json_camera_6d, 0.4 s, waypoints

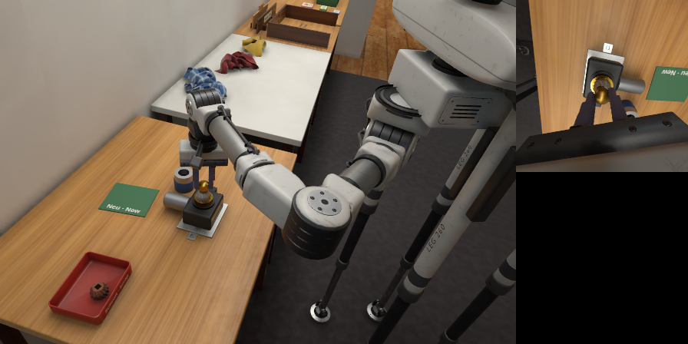R -138 29 888, -10 77 63, -98 2 -19, 25. Base. Camera 718, 10 -77 -63
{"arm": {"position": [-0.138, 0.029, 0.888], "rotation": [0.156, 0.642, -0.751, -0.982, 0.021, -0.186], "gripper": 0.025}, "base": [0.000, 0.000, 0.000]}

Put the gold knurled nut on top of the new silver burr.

{"arm": {"position": [-0.138, 0.031, 0.890], "rotation": [0.156, 0.642, -0.751, -0.982, 0.020, -0.186], "gripper": 0.001}, "base": [0.000, 0.000, 0.000]}
